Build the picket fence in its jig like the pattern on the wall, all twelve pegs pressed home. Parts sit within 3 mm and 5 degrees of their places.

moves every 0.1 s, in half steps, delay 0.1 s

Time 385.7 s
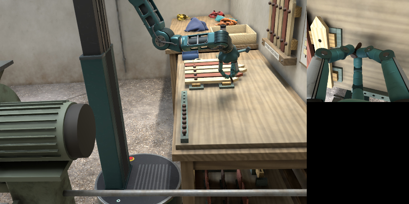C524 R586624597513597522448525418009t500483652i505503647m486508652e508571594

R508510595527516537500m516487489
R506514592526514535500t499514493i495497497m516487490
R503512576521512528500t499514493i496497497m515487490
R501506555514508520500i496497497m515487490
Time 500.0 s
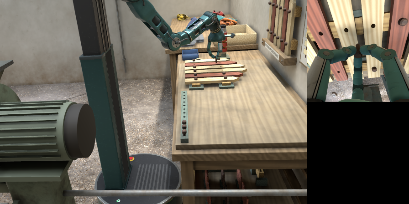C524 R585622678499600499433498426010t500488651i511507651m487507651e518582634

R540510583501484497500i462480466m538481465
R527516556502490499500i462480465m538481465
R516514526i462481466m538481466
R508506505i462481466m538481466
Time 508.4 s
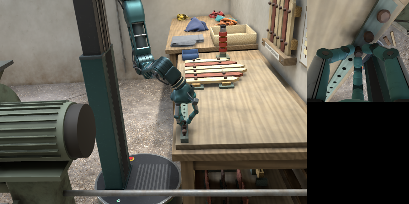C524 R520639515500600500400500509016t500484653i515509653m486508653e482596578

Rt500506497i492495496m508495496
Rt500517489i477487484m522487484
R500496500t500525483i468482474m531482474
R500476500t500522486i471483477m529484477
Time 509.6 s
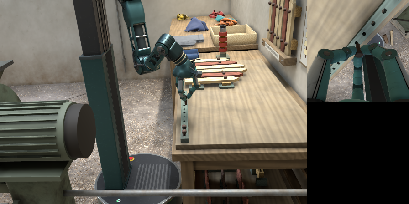C524 R525622542499600499400499491011t500488651i513508652m488507651e481599588

R524500628502476499500
R524502628502476499500
R524502628502476499500
R524502628502476499500
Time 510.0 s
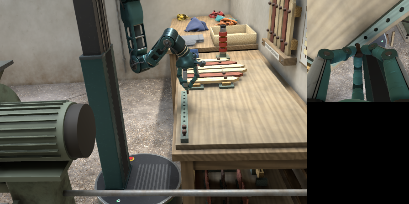C524 R530622570500600499403500474010t500488651i513508652m488507651e475601603

R524502628503476501500
R526500627502476499500
R526500627502476499500
R526502627502476499500
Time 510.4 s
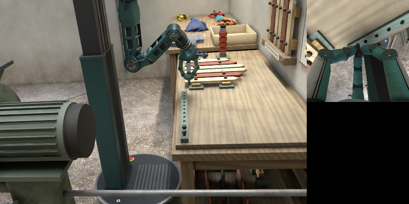C524 R534622597499600499410499457010t500488651i513508652m488507651e468601609

R524502628502476499500t500526483i464480468m535481469
R526502627502476499500
R527500629502476499500i464480468m535481469
R527500629502476499500i464480468m535481469
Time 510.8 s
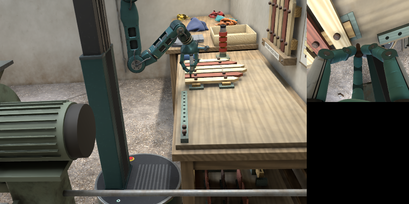C524 R539622624499600499419499442010t500488651i513508652m488507651e470601607

R527502631504476499500i464480468m535481469
R527502629502478499500i464480468m535481469
R527500629502476499500i464480468m535481469
R527500629502476499500i464480468m535482469
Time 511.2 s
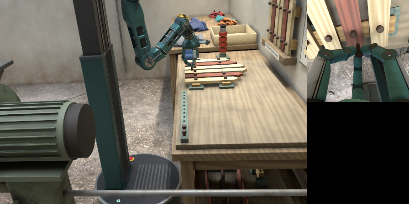C524 R544622651500600499430499428010t500488651i513508652m488507651e482601612

R527500629503476501500i464480468m535482469
R527500629502476499500i464480468m535482469
R527502629502476499500i464480467m535482469
R524504623502478499500i464480467m535482469
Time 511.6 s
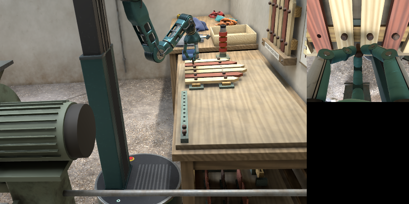C524 R549622679500600499444499417010t500488651i513508652m488507651e494596625

R523506613502480499500i463480467m536482469
R517514585502484499500i463480467m536482469
R512518555504488499500i463480467m536482469
R507512525i463480467m536482469
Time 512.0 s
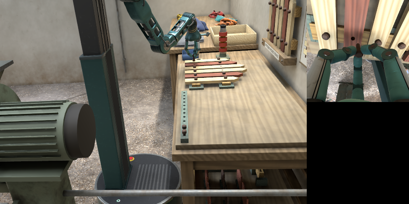C524 R552624700499600499456498410010t500488651i513508652m488507651e502589639

Ri463480467m536482469
R502500499i463480467m536482469
Ri463480467m536482469
Ri463480467m536482469
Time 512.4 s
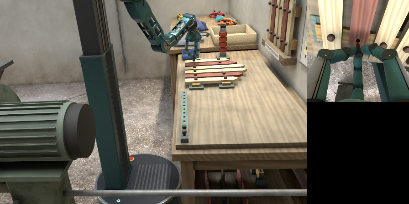C524 R553625702500600500457500410010t500488651i513508652m488507651e503588640

Ri463480467m536482469
R500508500i463480467m536482469
R500522500i463480467m536482469
R500532500i463480467m536482469
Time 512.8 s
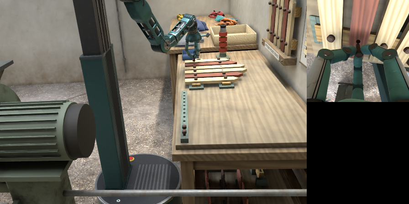C524 R553627702500600500457500410010t500488651i513508652m488507651e503588640

R500530500i463480467m536482469
R500528500i463480467m536482469
R499524498i463480467m536482469
R499522498i463480467m536482469
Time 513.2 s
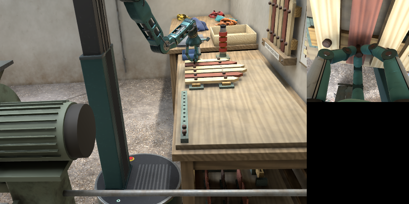C524 R553633702500600500457500410010t500488651i513508652m488507651e502589639

R500516500i463480467m536482469
Rt500514493i479489486m521490487
Rt500499500i499500500m501500500
R501506502498500501500i501500500m499500500
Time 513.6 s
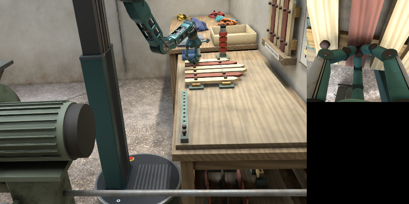C524 R553635702500600500457500410011t500488651i514508652m488507651e501590639

Rt500499500i501500500m499501500
R499494498t500498500i501500500m499501500
R498472494t500497500i501501500m499501500
R495462487t500494500i504502500m495503500
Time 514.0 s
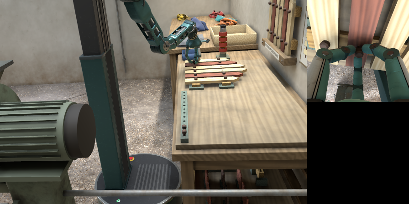C524 R553634702500600499457499410017t500485651i516509652m486508652e501590639

R488468474t500494501
R488486473i502501500
R494508483
R499524496
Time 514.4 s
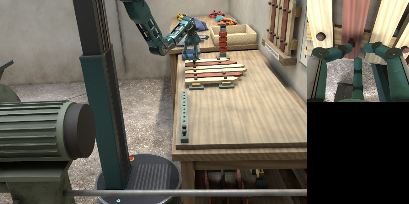C524 R551629697500600500457500410027t500479652i519511652m481511652e500591636

R500532500
R497538499t500498501
R496546495t500496502
R498544494t500494503
